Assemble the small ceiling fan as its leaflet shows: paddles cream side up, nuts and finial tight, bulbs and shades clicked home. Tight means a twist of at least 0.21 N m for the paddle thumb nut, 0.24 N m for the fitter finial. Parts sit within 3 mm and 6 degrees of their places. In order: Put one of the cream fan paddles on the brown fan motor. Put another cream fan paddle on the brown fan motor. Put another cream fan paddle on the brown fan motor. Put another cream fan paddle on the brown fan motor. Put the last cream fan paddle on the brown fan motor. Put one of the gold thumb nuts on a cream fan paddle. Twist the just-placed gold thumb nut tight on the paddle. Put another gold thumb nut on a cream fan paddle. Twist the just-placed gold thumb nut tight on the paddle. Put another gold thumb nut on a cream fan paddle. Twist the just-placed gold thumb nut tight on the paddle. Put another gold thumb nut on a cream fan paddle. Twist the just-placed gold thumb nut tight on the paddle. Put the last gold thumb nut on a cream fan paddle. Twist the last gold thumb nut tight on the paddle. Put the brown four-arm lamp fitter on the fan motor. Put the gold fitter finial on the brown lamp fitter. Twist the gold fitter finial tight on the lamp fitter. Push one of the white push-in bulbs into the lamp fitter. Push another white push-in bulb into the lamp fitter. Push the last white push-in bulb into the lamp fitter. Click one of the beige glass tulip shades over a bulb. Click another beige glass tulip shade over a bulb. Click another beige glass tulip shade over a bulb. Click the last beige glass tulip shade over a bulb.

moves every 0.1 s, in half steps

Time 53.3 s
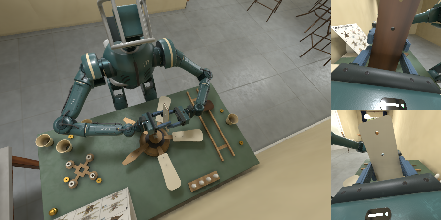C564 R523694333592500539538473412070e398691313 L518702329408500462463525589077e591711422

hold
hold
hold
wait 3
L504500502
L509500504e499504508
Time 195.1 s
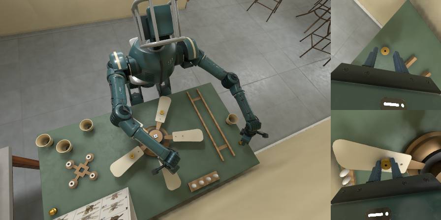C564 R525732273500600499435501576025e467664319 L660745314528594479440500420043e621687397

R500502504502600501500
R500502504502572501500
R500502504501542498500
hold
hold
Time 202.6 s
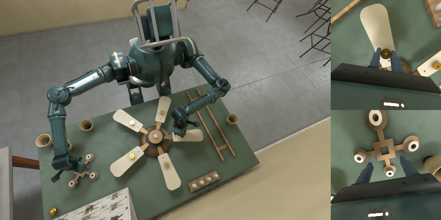C564 R405744272500600500407500537074e391673343 L550725318530594485457500410027e594671371

L510544496
L503538499500498500500
L500526500
L500516500
hold
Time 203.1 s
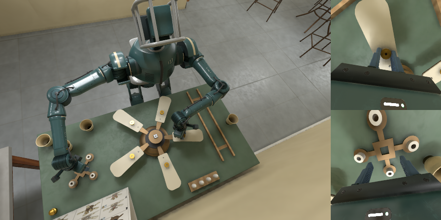C564 R405744272500600500407500537074e391673343 L551732318530594486458500409027e595675371

hold
L500502500500500500510
hold
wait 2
L500500500500498500500
L500500500494480504500
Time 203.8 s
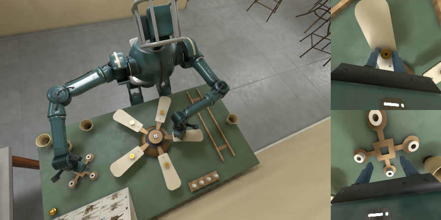C564 R405744272500600500407500537074e391673343 L551733318530594486458500409037e595676371

L500500500487456510500
L500500500480428516500
L500500500476406520500e508514506
L500502500475394522500
L498502499475390522500
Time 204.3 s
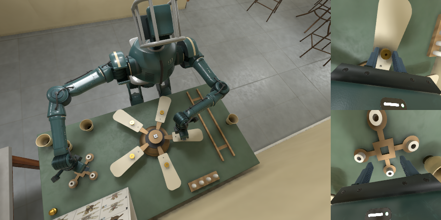C564 R405744272500600500407500537074e391672343 L551732318525596489525482405037e596679372

L498504499478392521500
L498506499481392520500
L500506500481388518500e505516504
L500504500484390517500
L499504497484390517500
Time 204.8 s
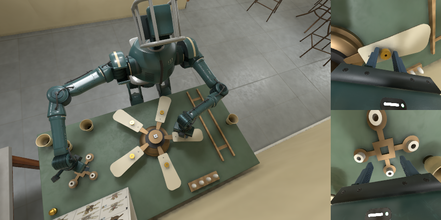C564 R405744272500600500407500537074e391672343 L551732318516598493595483474037e598684373

L501502498487390516500
L501502498489388515500
L500500500492388514500e499516502
L499500502495388513500
L499500502496388514500e505504504
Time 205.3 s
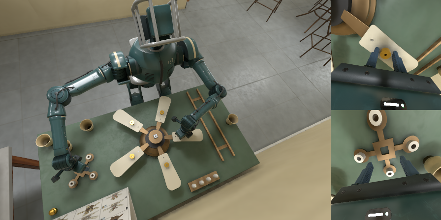C564 R405744272500600500407500537074e391672343 L551733318508600497573497568037e598690374

L500502500497388512500e506494502
L501498498498390510500
L500500500501410507500
L499502502502436505463
L500500500501464503500
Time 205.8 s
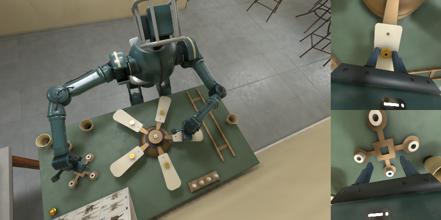C564 R405744272500600500407500537074e391672343 L551733318500600500497500600034e599691375

L500500500
hold
hold
hold
L500500500500548500500e506490502
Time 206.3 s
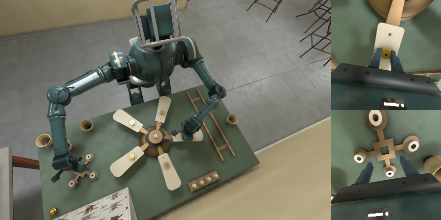C564 R405744272500600500407500537074e391672343 L551733318500600500492500600025e599691375

L500500500499596502500
L500500500500620500500
L499500502500622500500
L499498502502620501500
L501498503502622501500e503486499
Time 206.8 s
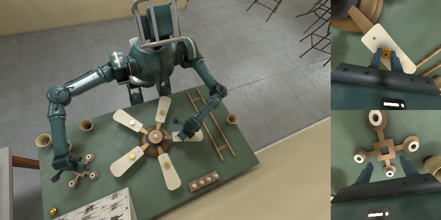C564 R405745271500600500407500537074e391672343 L550733318500600500579500562025e599689375

L501498503502622501500
L501498503500622500500
L503498503500620500500
L503498503500620500500e503486499
L503498503502622501500
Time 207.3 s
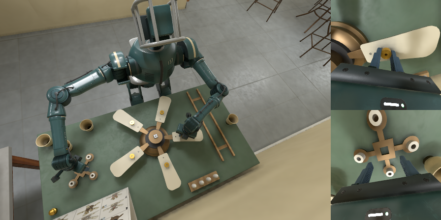C564 R405745271500600500407500537074e391672343 L550733318499600500591500458025e600686375

L503498503502622501500
L506498502500622500500
L506498502500622500500
L506498502500622500500e504490502
L506498500500622500500
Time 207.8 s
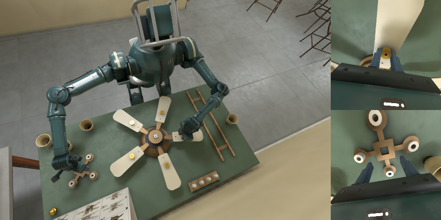C564 R405745272500600500407500537074e391672343 L550733318499600500504500400025e600685375

L506498500500620500500
L506498500500620500500
L505498498500622500500e504486502
L505498498500622500500
L505498498498620499500
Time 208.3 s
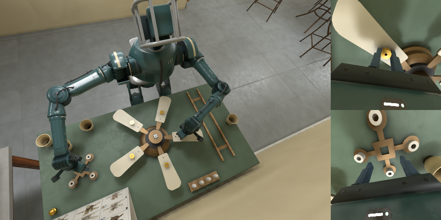C564 R405745272500600500407500537074e391672343 L550733319499600501413500451025e600683375

L505498498498620499500
L503498497500620500500
L503498497500614500500
L502496496499572502500
L502496496499528502500
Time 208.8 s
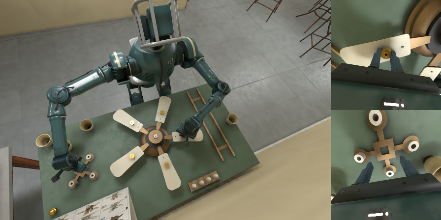C564 R405744272500600500407500537074e391672343 L550733319500600501410500543025e600683375

hold
hold
L500500500500500500500
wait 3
L500500500500500500512
hold
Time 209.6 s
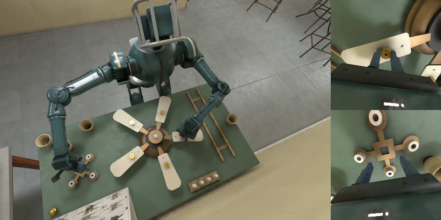C564 R405745272500600500407500537074e391672343 L550733319500600501411500545031e600683375

hold
hold
L500500500500496500500
L501498498500462500500
L501498498498416499500
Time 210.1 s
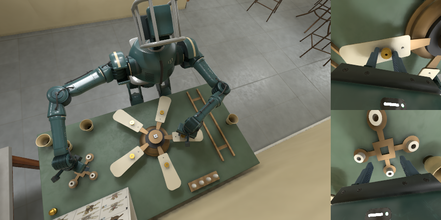C564 R405745272500600500407500537074e391672343 L551733318500600501404500528037e600683375

L501498498498390499500
L500498500500382500500e500502500
L501498498500380500500
L500500500500382500500
L500500500500382500500
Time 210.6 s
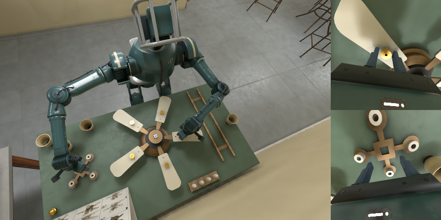C564 R405745272500600500407500537074e391672343 L550733318499600500429499430037e600684375

L500500500501382498500e498502499
L500500500501382498500
L500500500500382500500
L500500500500380500500
L500500500500382500500e500502500
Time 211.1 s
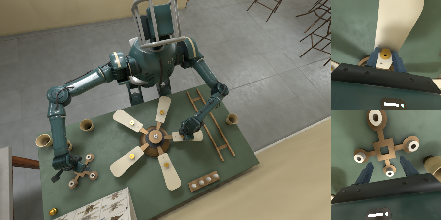C564 R405744272500600500407500537074e391672343 L551732318499600500528500404037e600686375

L500500500501382498500
L500498500501382498500
L500500500500382500500
L500500500500382500500
L500500500500382500500e498504499
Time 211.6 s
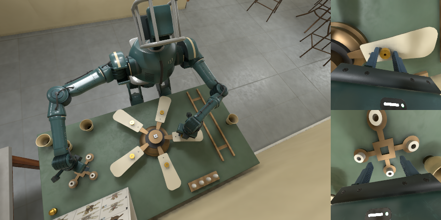C564 R405744272500600500407500537074e391672343 L551732318499600500598501479037e600688375

L500500500501384498500
L500498500501384498500
L499500502500382500500
L500500500498382499500
L502500501498384499463e500506500
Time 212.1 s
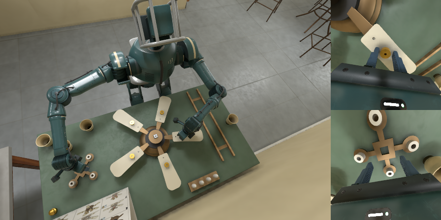C564 R405744272500600500407500537074e391672343 L551732318500600500566500575037e599691375

L500500500500420500500
L500500500500466500500
hold
L501500503500504500500
L501500503500540500500
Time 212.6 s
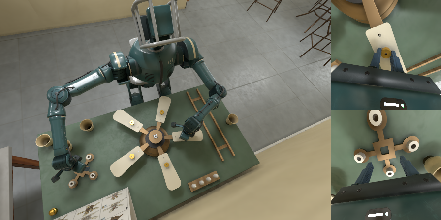C564 R405745272500600500407500537074e391673343 L550732318499600500548501588025e599691375

L501500503502584501500
L501500503502612501500
L501500503500620500500
L501500503500620500500e504482500
L501500503502622501500
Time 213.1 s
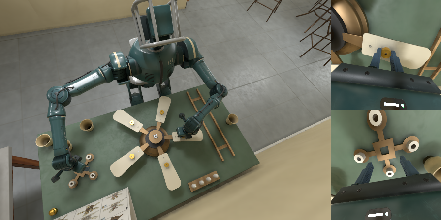C564 R405745271500600500407500537074e391672343 L550732318500600500600500508025e599689375

L503500503502622501500
L503500503502622501500
L503500503502620501500
L504500502502620501500
L504500502502622501500e504490502
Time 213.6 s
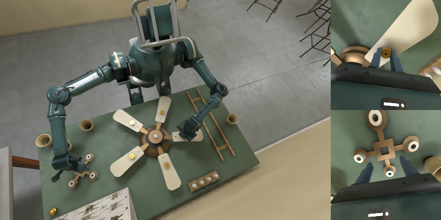C564 R405745272500600500407500537074e391672343 L550732318500600500554500416025e600687375

L504500502502622501500
L506500502502620501500
L506500500500620500500
L504500500500620500500e504490502
L504500500500620500500
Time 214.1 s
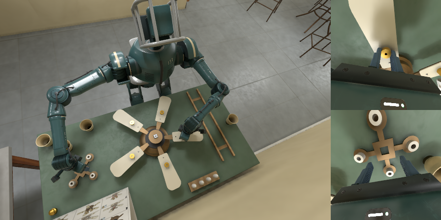C564 R405745272500600500407500537074e391672343 L550732318499600500451500413025e600685375

L504500500500620500500
L504500500500620500500
L505500498500622500500e502492501
L503500497500622500500
L503500497500620500500
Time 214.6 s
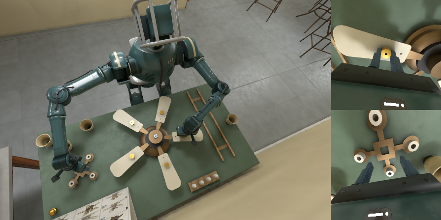C564 R405744272500600500407500537074e391672343 L550732319500600500400500502025e600683375

L503500497500618500500
L503500497500580500500
L501500498500538500500
hold
hold
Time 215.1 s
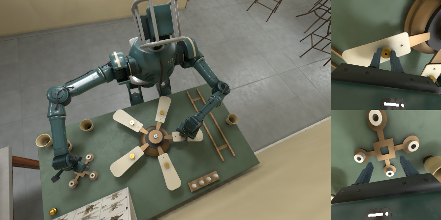C564 R405744272500600500407500537074e391672343 L550732319500600500412500547025e601683375

L501500498500500500512
hold
hold
hold
L500500500500498500500
L500500500500462500500e502494501
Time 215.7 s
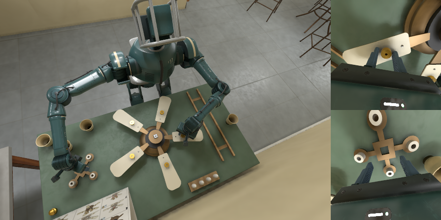C564 R405744272500600500407500537074e391672343 L550732318500600500411500546037e600683375

L500500500500416500500
L500500500500390500500
L500500500500384500500
L500500500500380500500e500500500
L500500500500382500500
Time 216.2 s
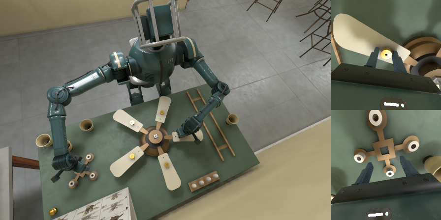C564 R405744272500600500407500537074e391672343 L550732318500600500410500457037e600684375

L500500500500382500500
L500502500500382500500
L500500500501382498500
L500500500501382498500e498502499
L500500500500382500500
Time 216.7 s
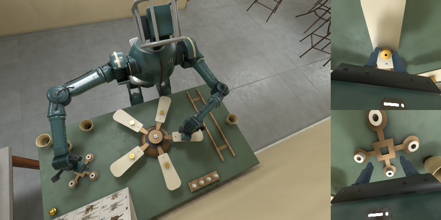C564 R405745272500600500407500537074e391672343 L550732318500600500494500400037e600685375

L500500500500382500500
L500500500500382500500
L500500500500382500500e498506499
L500500500500382500500
L500500500500382500500
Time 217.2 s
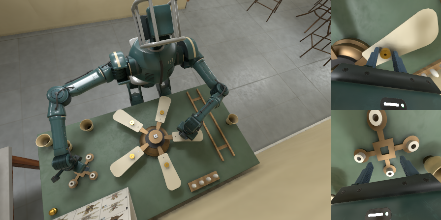C564 R405744272500600500407500537074e391672343 L551732318500600500585500447037e600687375

L500500500500382500500e498506499
L500500500501382498500
L500500500501382498500
L500500500500382500500
L502500501500384500500e501508503
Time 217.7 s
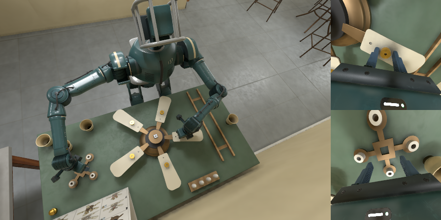C564 R405745272500600500407500537074e391672343 L550732318500600500587500549037e599690375

L502500501500384500463
L500500500500420500500
hold
L501502503501494498500
L501502503500502500500
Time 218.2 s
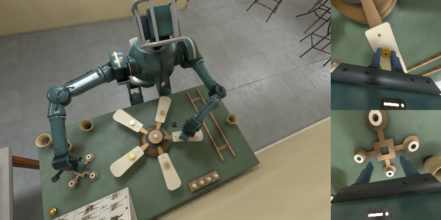C564 R405744272500600500407500537074e391672343 L550732318499600500547500588025e599691375

L501502503500538500500
L501502503500586500500
L501502503500614500500e504486500
L501502503500618500500
L501502503500620500500
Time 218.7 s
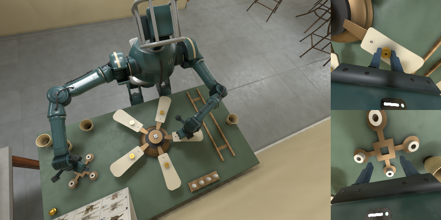C564 R405745272500600500407500537074e391673343 L550732318500600500593500537025e599689375

L501502503500620500500
L503500503500622500500
L503500503500622500500e506488502
L503500503502620501500
L503500503502620501500
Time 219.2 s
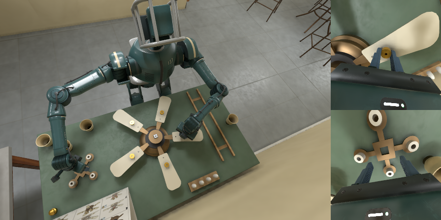C564 R405745272500600500407500537074e391672343 L550732318500600500577500436025e600687375

L504500502502620501500
L506500502502622501500e506488502
L506500502502620501500
L506500500500620500500
L506500500500620500500
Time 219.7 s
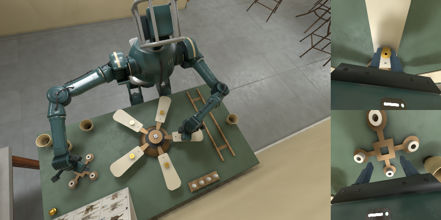C564 R405745272500600500407500537074e391672343 L550732318499600500481500402025e600685375

L504500500500620500500
L504500500500618500500e504488502
L505500498500622500500
L505500498500622500500
L503500497500620500500
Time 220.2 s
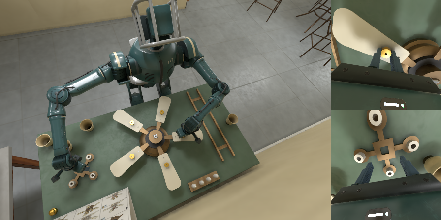C564 R405744272500600500407500537074e391672343 L550733319500600500405499470025e600684375

L503500497500620500500
L503500497500618500500
L503500497500582500500e502492501
L502500496500536500500
hold
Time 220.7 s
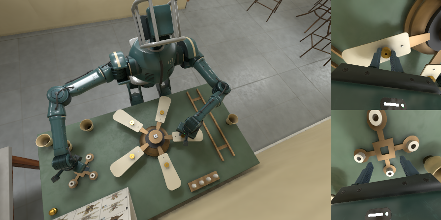C564 R405744272500600500407500537074e391672343 L550733319500600500411500546025e601683375

hold
L500500500
hold
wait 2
L500500500500500500512
hold
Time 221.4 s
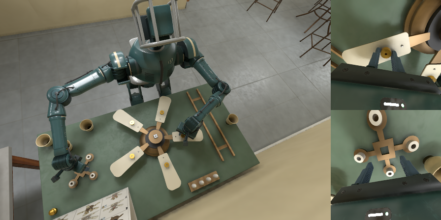C564 R405744272500600500407500537074e391672343 L550733319500600500411500547035e601682375

hold
hold
hold
L501500498500472500500
L501500498500426500500
L501502498500394500500
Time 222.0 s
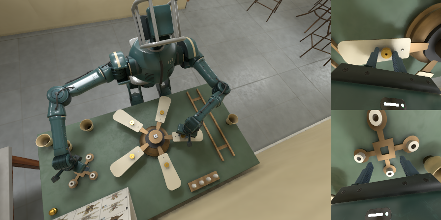C564 R405744272500600500407500537074e391672343 L551732318500600500401500514037e601683375

L500502500500384500500
L500500500500382500500e500502500
L500498500500382500500
L500500500501380498500
L500500500501382498500
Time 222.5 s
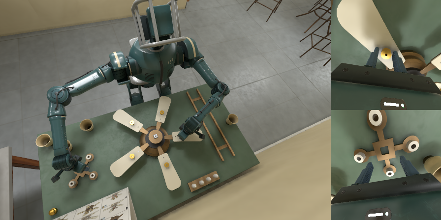C564 R405744272500600500407500537074e391672343 L551733318500600500440500420037e600685375

L500500500500382500500e500500500
L500500500500382500500
L500500500500382500500
L500502500500380500500
L500500500500380500500
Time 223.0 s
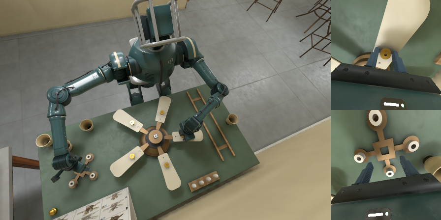C564 R405745272500600500407500537074e391672343 L551733318499600500542500409037e600686375

L500500500501382498500e498502499
L500500500501382498500
L500500500500382500500
L500500500500382500500
L500502500500382500500
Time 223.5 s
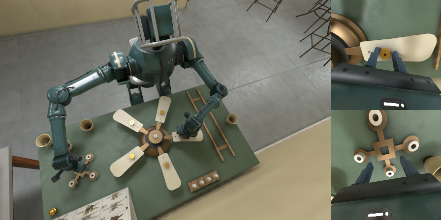C564 R405744272500600500407500537074e391672343 L551733318500600500600500493037e600688375

L500500500500382500500e498506499
L500500500500382500500
L500500500501382498500
L499502502501384498463
L500500500500412500500
